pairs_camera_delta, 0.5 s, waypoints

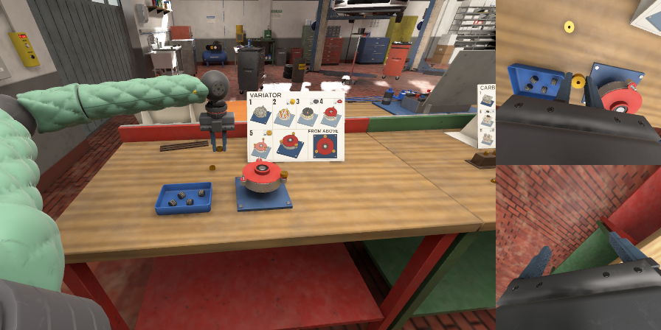R 789 158 269, 0 85 53, -86 -27 43, 110. L -100 -62 772, 0 84 54, 100 -4 6, 24. Head 31 32. Camera 504, 0 -84 -54

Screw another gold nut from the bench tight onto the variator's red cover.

R: position x=+0 y=+0 z=+0 | L: position x=+117 y=+0 z=+0 rotation rx=+0.2 ry=-46.6 rz=-29.5 grip=-24 | head pan=-0.1 tilt=+0.0
